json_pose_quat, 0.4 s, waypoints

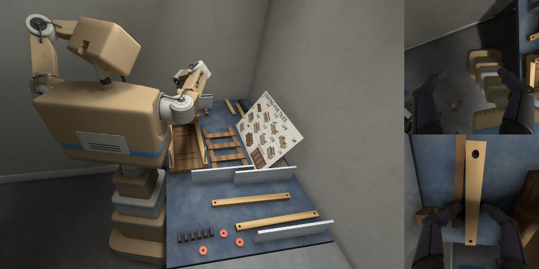R 464 -192 24, 1 0 -100, -94 -35 0, 35, tips 0 -26 146, 0 26 147. L 384 204 292, 0 0 -100, 0 -100 0, 100, tips 0 59 146, 0 -58 147. Base. Camera -566 -426 821, 73 8 -68, 12 -99 2
{"right": {"position": [0.464, -0.192, 0.024], "rotation": [0.001, -0.821, 0.571, -0.003], "gripper": 0.035, "thumb": [0.000, -0.026, 0.146], "index": [0.000, 0.026, 0.147]}, "left": {"position": [0.384, 0.204, 0.292], "rotation": [0.000, 1.000, 0.000, -0.001], "gripper": 0.100, "thumb": [0.000, 0.059, 0.146], "index": [0.000, -0.058, 0.147]}, "base": [0.000, 0.000, 0.000]}

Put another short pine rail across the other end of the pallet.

{"right": {"gripper": 0.022, "thumb": [0.000, -0.019, 0.146], "index": [0.000, 0.019, 0.147]}}
